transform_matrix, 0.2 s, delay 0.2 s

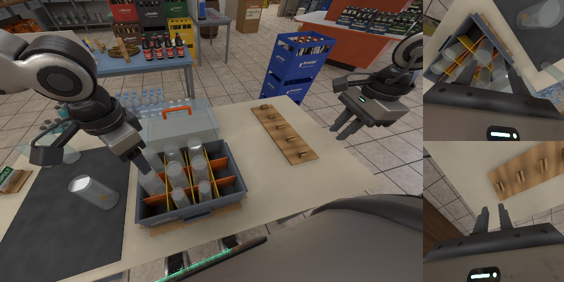R 256 -452 172, 1 0 -100, 96 -29 1, 22. L 341 89 175, 1 0 -100, 84 54 0, 69. Base. Head -19 50. Camera 113 -24 461, 60 -20 -77, -32 -95 0
right matrix: 0.287 0.958 0.006 0.256 0.958 -0.287 0.002 -0.452 0.003 0.005 -1.000 0.172; gripper: 0.022
left matrix: -0.542 0.840 0.008 0.341 0.840 0.542 -0.004 0.089 -0.008 0.004 -1.000 0.175; gripper: 0.069
base: 0.000 0.000 0.000
head: -0.327 0.879

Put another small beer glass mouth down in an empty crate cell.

right matrix: 0.287 0.958 0.006 0.256 0.958 -0.287 0.001 -0.453 0.002 0.005 -1.000 0.172
left matrix: -0.529 0.848 0.002 0.343 0.848 0.529 0.005 0.178 0.003 0.004 -1.000 0.169
